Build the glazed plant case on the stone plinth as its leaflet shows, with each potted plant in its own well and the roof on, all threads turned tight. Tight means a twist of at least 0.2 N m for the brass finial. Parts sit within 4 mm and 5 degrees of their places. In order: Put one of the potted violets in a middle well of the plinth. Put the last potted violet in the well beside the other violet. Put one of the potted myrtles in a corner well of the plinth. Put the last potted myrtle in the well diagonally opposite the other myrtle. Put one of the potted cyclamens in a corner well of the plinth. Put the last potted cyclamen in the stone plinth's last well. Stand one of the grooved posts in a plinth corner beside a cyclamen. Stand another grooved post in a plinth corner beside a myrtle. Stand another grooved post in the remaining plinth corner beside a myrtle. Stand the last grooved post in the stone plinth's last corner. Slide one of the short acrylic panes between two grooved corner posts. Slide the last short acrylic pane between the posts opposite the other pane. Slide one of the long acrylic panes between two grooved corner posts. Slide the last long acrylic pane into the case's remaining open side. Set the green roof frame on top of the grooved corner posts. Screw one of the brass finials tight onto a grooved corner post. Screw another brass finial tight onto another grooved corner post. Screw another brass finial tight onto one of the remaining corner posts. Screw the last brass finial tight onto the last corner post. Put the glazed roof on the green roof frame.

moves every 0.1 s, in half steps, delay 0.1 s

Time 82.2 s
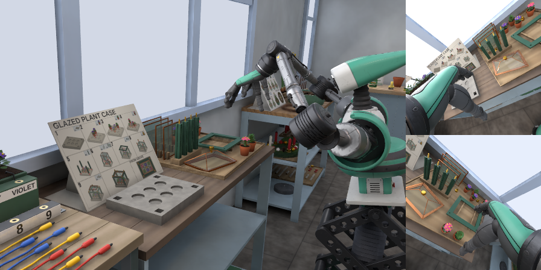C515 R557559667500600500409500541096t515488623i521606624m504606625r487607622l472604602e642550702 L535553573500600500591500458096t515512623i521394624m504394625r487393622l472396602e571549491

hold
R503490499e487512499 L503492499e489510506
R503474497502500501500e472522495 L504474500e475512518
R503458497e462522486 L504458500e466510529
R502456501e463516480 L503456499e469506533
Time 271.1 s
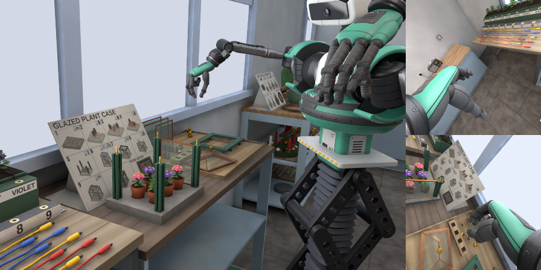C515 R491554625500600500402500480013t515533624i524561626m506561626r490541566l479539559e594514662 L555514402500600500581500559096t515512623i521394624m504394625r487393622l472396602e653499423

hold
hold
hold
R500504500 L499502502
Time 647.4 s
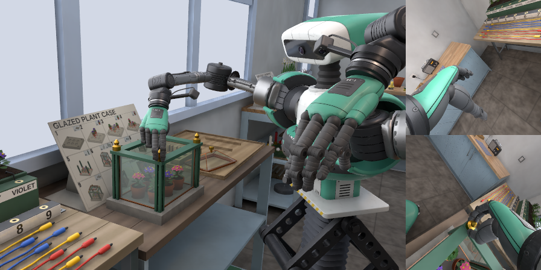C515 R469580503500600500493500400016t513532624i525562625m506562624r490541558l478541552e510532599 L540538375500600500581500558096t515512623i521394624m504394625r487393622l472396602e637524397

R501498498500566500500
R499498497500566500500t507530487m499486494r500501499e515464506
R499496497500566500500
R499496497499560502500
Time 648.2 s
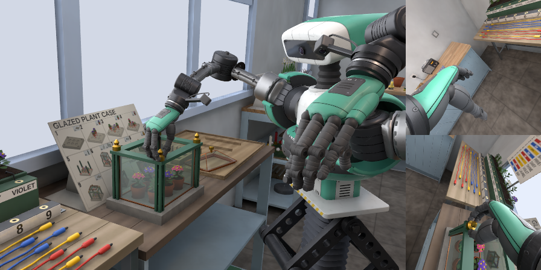C515 R469580503500600500425500434015t511532623i525562625m506562624r490543556l478542551e515521601 L540538375500600500581500558096t515512623i521394624m504394625r487393622l472396602e637524397

R499496497502538501500
R499496497502534501500
R499496497500524500500
R499496497500516500500
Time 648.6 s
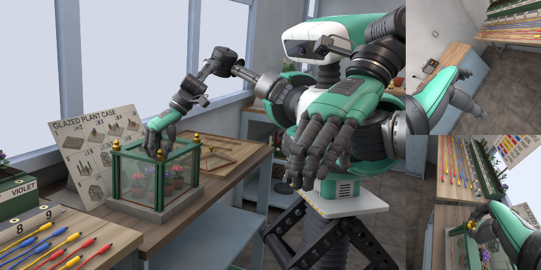C515 R469580503499600500411499454015t511532623i524562624m506561624r490543556l478542551e514518598 L540538375500600500581500558096t515512623i521394624m504394625r487393622l472396602e637524397

R499496497500512500500t512531487m500488495
R499496497503512499500
R499496497503514499500
R500496496500514500500
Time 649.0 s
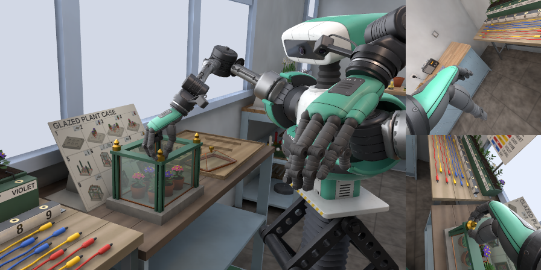C515 R469580503500600500408500461015t511532624i524562624m507561624r490543556l478542551e513517596 L540538375500600500581500558096t515512623i521394624m504394625r487393622l472396602e637524397

R500496496500514500500
R500496496500512500500t513532486i497485494
R500496496502512501500
R500496496500514500500
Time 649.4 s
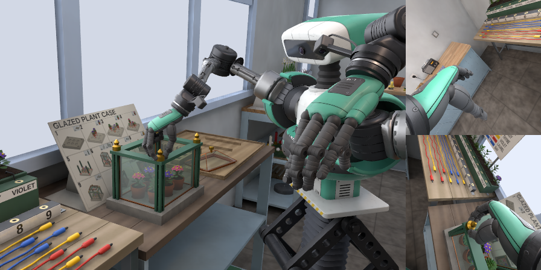C515 R469580503499600499405499470015t511532624i523562624m507561624r490543556l478542551e513516594 L540538375500600500581500558096t515512623i521394624m504394625r487393622l472396602e637524397

R500496496501514498500
R500496496501514498500
R500496496500512500500
R500496496500514500500t514532485
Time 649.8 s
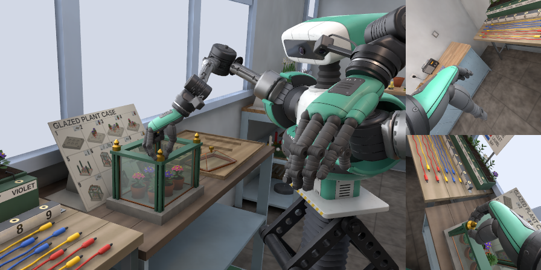C515 R469580503500600500402500478015t511532624i523562624m507561624r490543556l478542551e512515592 L540538375500600500581500558096t515512623i521394624m504394625r487393622l472396602e637524397

R499496497500514500500
R500496496503514499500e497488481
R500496496503514499500
R500496496501514498500
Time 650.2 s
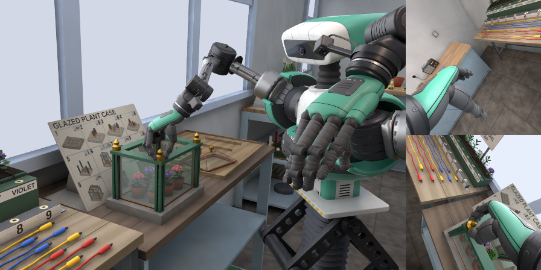C515 R469580503499600500401499487015t512532624i523562624m507561624r490543556l478542551e511514590 L540538375500600500581500558096t515512623i521394624m504394625r487393622l472396602e637524397

R500496496500514500500t515532485m498487494
R500496496500512500500
R500496496500514500500
R499496497501514498500
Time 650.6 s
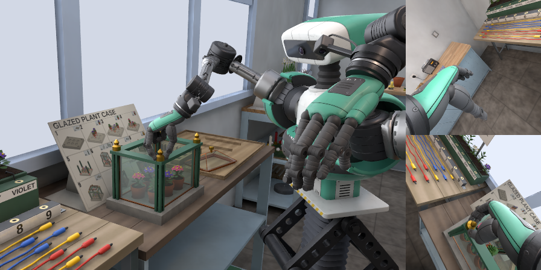C515 R469580503499600500400499495015t512532624i523563624m505561624r490543556l478542551e511513588 L540538375500600500581500558096t515512623i521394624m504394625r487393622l472396602e637524397

R501500498500498500500m500489495
hold
hold
Rt513530486i497482493m501492496
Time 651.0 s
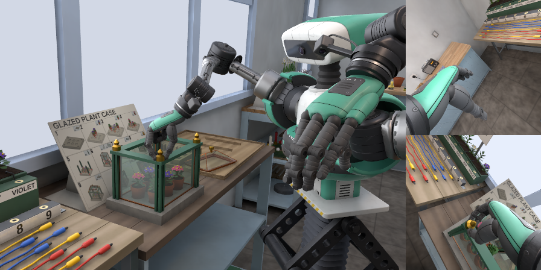C515 R469580504499600499400499495013t514533623i523564625m504558623r490543556l478542551e511514589 L540538375500600500581500558096t515512623i521394624m504394625r487393622l472396602e637524397

hold
Rt511526489i498483494m501495497
R497498492501500498500t505511497i499493498m500498499
R498496490503496497500t499500500i500501500m499500500
R498494488503484497500t500499500m499501500
R498492488503470499500t501499499i500502500m500502500
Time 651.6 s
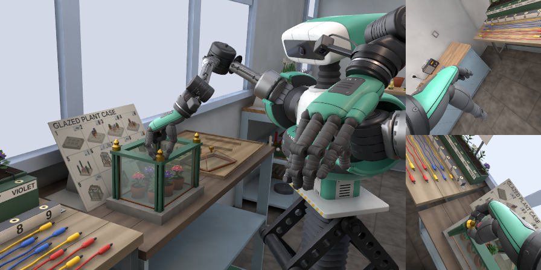C515 R469580504500600500400500494015t513531624i523565625m504558623r490543556l478542551e511514588 L540537375500600500581500558096t515512623i521394624m504394625r487393622l472396602e637524397

R498494490501460498500t502500499i500502500m500502500
R499496493501456498500t502499499i500505500m500503499r500500501e509510530
R499498497500466500500t502497500i500505500m501507500r500499502l500499504
R500500500t502497501m502509501r500498506l500499503
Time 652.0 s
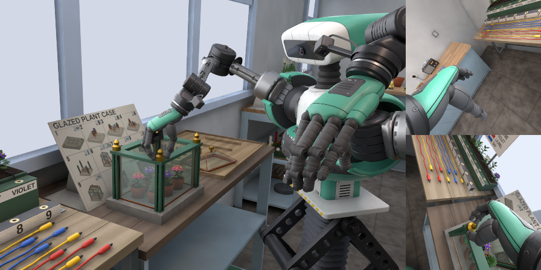C515 R469579502501600501404501470025t514526624i523568625m504563624r490543556l478542551e512516592 L540538375500600500581500558096t515512623i521394624m504394625r487393622l472396602e637524397

R500504500t501497501i500500501m502506502r500499504l501498506
Rt500499501m501502501r500497504l501499504
Rr500498504l500500503
Rl500500502
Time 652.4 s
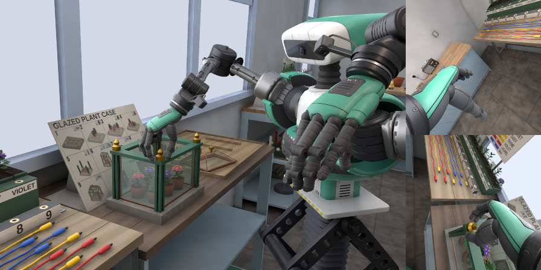C515 R469579502500600501407501464034t515522625i523571626m506571625r490541561l479539557e512516593 L540538375500600500581500558096t515512623i521394624m504394625r487393622l472396602e637524397

hold
Rr500501501
Rr500501501
R501500503r500501501
R501500507
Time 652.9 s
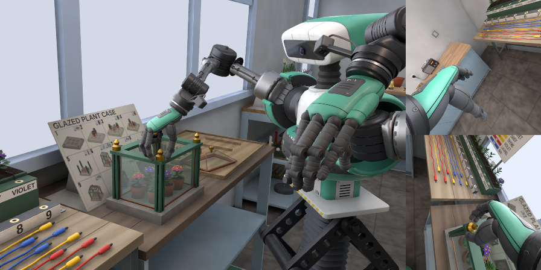C515 R469579502500600501407501464033t515523625i523570626m506571625r490540565l479539559e512516593 L540538375500600500581500558096t515512623i521394624m504394625r487393622l472396602e637524397

R502500510
hold
hold
hold
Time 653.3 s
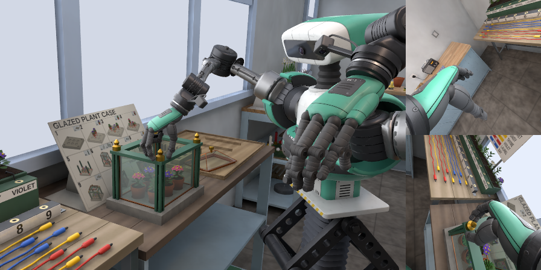C515 R469579503500600501407501464033t515523625i523570626m506571625r490540566l479539559e513516595 L540538375500600500581500558096t515512623i521394624m504394625r487393622l472396602e637524397

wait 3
Rt500506500i500494500m500495500
R500498500t500512500i500489500m500490500
Rm500491500
Rt500509497i500496498m500497498
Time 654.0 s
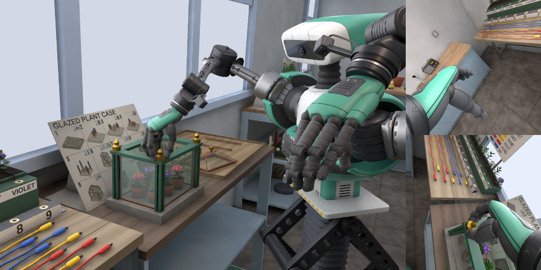C515 R469579503500600501407501464020t515529625i524564626m506564626r490540566l479539559e513516595 L540538375500600500581500558096t515512623i521394624m504394625r487393622l472396602e637524397

Rt502521492i499491496m500494496r500500497l500500498
Rt503531486i498485494m500489494l501500497
Rt504532486i497484494m500488494r500500497
Rt504532486i497482494m499486494r500500497l501501498
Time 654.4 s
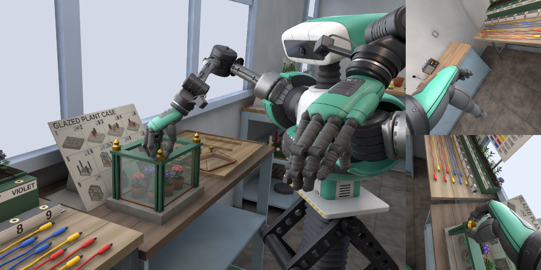C515 R469580503500600501407501464016t515532624i525563625m506563624r490540563l479539557e513516595 L540538375500600500581500558096t515512623i521394624m504394625r487393622l472396602e637524397

Rl500500498
Rr500500497l500500498
Ri496484494l500500498
Rr500501497l500501498
R498496499500512500500
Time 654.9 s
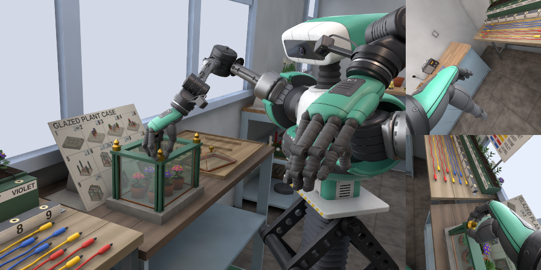C515 R469580503500600501407501464015t515532624i525562625m505562624r491540559l479540554e513516595 L540538375500600500581500558096t515512623i521394624m504394625r487393622l472396602e637524397

R498496499500524500500
R500496500500534500500t506532486r499501499l500501498
R500496500500538500500
R497496501500538500500e492484466
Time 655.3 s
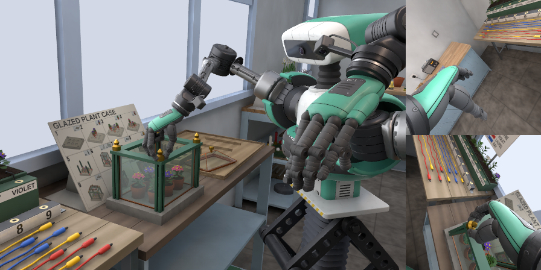C515 R469580503500600501403501476015t512532624i525561625m505562625r490541557l479541552e512515592 L540538375500600500581500558096t515512623i521394624m504394625r487393622l472396602e637524397

R497496501501538498500t509532486r500501499
R499496502501532498500
R502500501500488500500t512532486m500485493r500501499
hold
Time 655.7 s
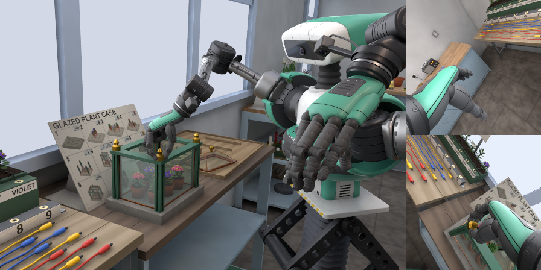C515 R469579503501600501400501501015t510532624i525560625m505563625r490542556l478542551e510513586 L540538375500600500581500558096t515512623i521394624m504394625r487393622l472396602e637524397

hold
Rt511532485i496484493
hold
R500498500500504500500
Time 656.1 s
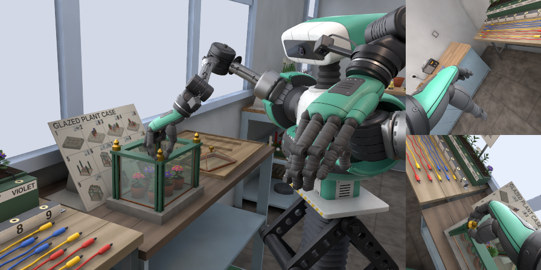C515 R469580503500600500401500490015t513532624i525561625m505563624r490543556l478542551e511514589 L540538375500600500581500558096t515512623i521394624m504394625r487393622l472396602e637524397

R500498500500512500500
R500498500500518500500
R500498500500520500500
R500498500500522500500t513532485i496483493
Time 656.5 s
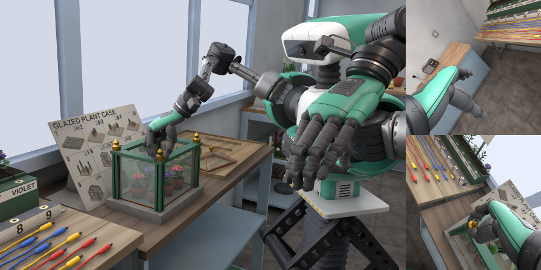C515 R469580503500600500400500496015t512533624i525561625m505563625r490543556l478542551e510514587 L540538375500600500581500558096t515512623i521394624m504394625r487393622l472396602e637524397

R500498500500522500500
R500498500500518500500
R500498500500514500500
R500498500501510498500e501490487
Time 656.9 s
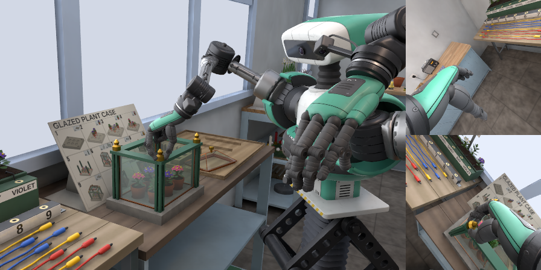C515 R469580503500600500400500509014t512533624i525561625m505563625r490543556l478542551e509513584 L540538375500600500581500558096t515512623i521394624m504394625r487393622l472396602e637524397

R500498500501508498500t515532485i495482492
R500498500500508500500
R500498500500510500500
R500500500500500500500
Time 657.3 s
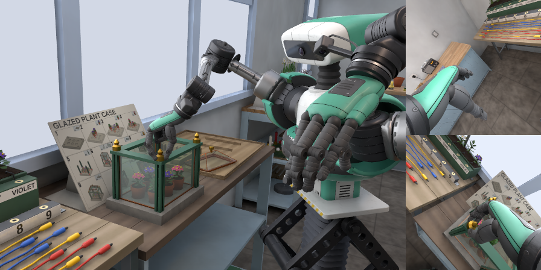C515 R469580503500600500401500514015t512533624i525561625m505563625r490543556l478542551e509512582 L540538375500600500581500558096t515512623i521394624m504394625r487393622l472396602e637524397

hold
hold
hold
hold
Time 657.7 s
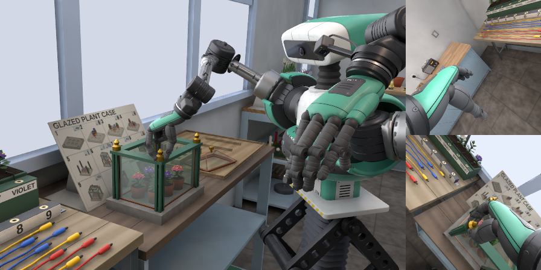C515 R469580503500600500401500513015t513532624i525561625m504563625r490543556l478542551e509512582 L540538375500600500581500558096t515512623i521394624m504394625r487393622l472396602e637524397

R500496500t513527489i496485494m501488495
Rt505511497i498494498m501495498
R500496500t500499500i500501500m499500500
Rt500499500m499501500
R502496501t501499500i500501500m500501500
R502498501500500500500t501499500i500501500m500502500
Rt501495500i500504500m500505500r500500501l500500501
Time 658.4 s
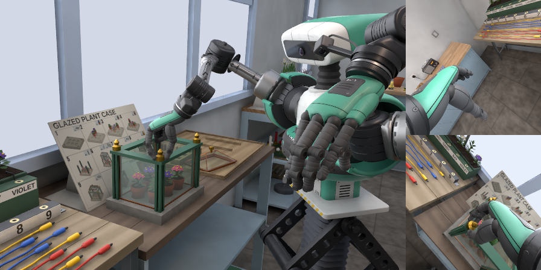C515 R469579503500600500401500514020t513529624i525564625m504565625r490543556l478542551e509512582 L540538375500600500581500558096t515512623i521394624m504394625r487393622l472396602e637524397

Rt501491500i499508500m501509500r500500503l500499504
Rt501494500m502506500r500499503l501497504
R500498500t501499500i499501500m502499500r500498506l500499504
R500486500t501499500i499501500m501499500r500499504l500500503
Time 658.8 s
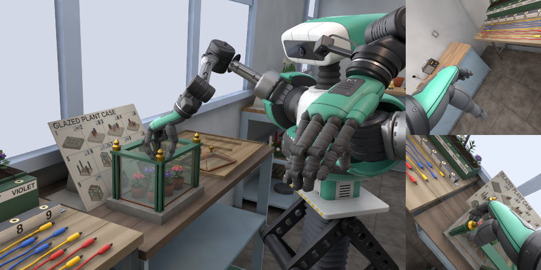C515 R470579503500600500401500514035t514522624i524571625m505573625r490542559l478540554e509512583 L540538375500600500581500558096t515512623i521394624m504394625r487393622l472396602e637524397

R500466500r500500504l500500503
R499442502r500500502
R498426504r500500502l501500502e518474510
R498430516500496500500e522476520
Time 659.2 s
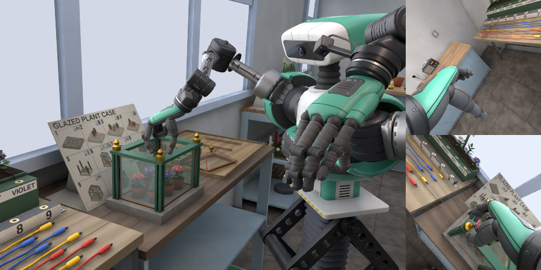C515 R469573503500600500401500514036t515522624i523572625m506572625r490541564l478539558e511510583 L540538375500600500581500558096t515512623i521394624m504394625r487393622l472396602e637524397

R495448533500492500500r500499501
R491474557500486500500r500499501l500499501
R486496581500480500500
R482510601500476500500
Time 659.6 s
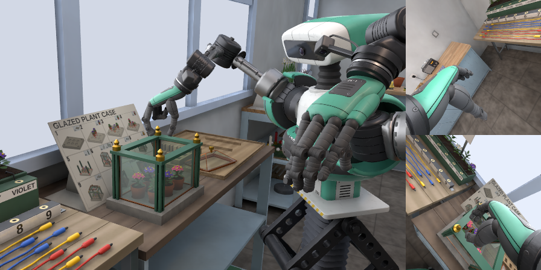C515 R468562509500600500400500509036t515521624i523572625m506572625r490540565l479539559e515508590 L540538375500600500581500558096t515512623i521394624m504394625r487393622l472396602e637524397

R482516612501474498500
R484516617501472498500e564558602
R490516617500472500500
R500516615500470500500
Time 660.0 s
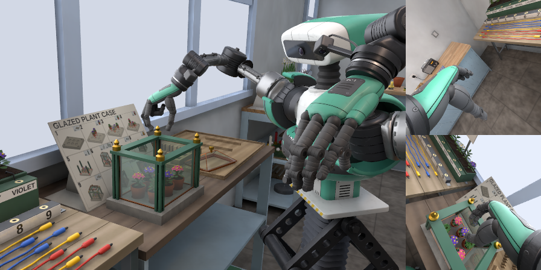C515 R465565530501600500400501491036t515521624i523572625m506572625r490540566l478539560e525519611 L540538375500600500581500558096t515512623i521394624m504394625r487393622l472396602e637524397

R513518614500470500500
R527520611500468500500
R542520606502468501500
R550522603503470499500
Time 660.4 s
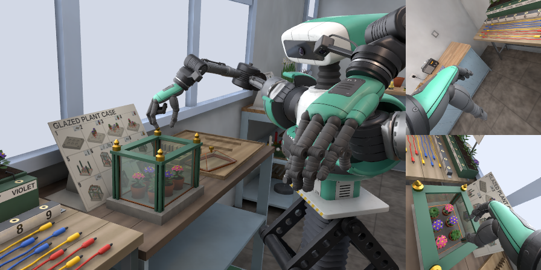C515 R467568553500600500404500470036t515521624i523572625m506572625r490540566l478539560e542535627 L540538375500600500581500558096t515512623i521394624m504394625r487393622l472396602e637524397

R555524601501470498500
R556528599501470498500e597588512
R557534597501470498500
R554538594501470498500
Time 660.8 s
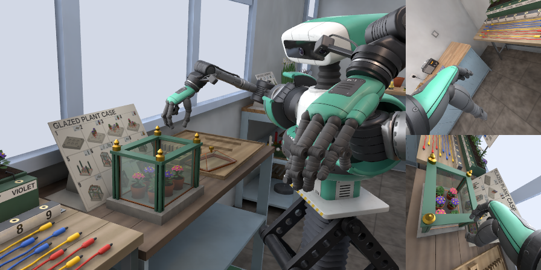C515 R478573573500600500413500451036t515521624i523572625m506572625r490540566l478539560e563552633 L540538375500600500581500558096t515512623i521394624m504394625r487393622l472396602e637524397

R553542596501470498500
R553544596501470498500e570554482
R553544596501470498500e559548479
R554546594501470498500e550538480
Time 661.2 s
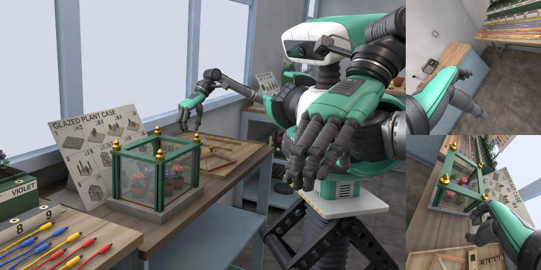C515 R488581592500600500424500434036t515521624i523572625m506572625r490540566l478539560e580566630 L540538375500600500581500558096t515512623i521394624m504394625r487393622l472396602e637524397

R553544596501472498500e542526483
R553544596503472499500e532518485
R553544596503472499500e524512488
R550542588501472498500e516504494
